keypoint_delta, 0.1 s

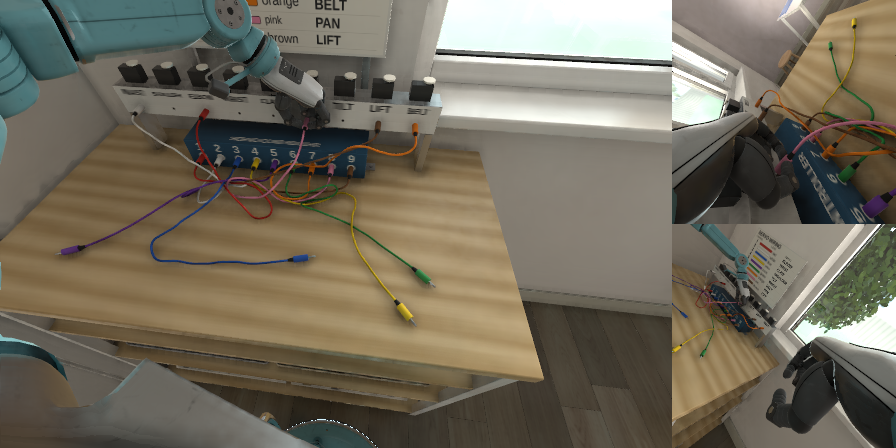R 401 191 104, -15 96 24, -26 -27 93, 10, tips 17 29 106, 18 65 107, 6 44 74. L -58 336 504, 3 97 24, -99 0 12, 0, tips 18 -34 106, 19 -56 108, 6 -44 66. Base. Camera 446, 0 79 61, 100 0 0

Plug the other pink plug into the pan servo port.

R500500500501501496499499505t500500500i500500500m500500500 L500500501504500499495500500t502483490i503515490m500499498 B500500500
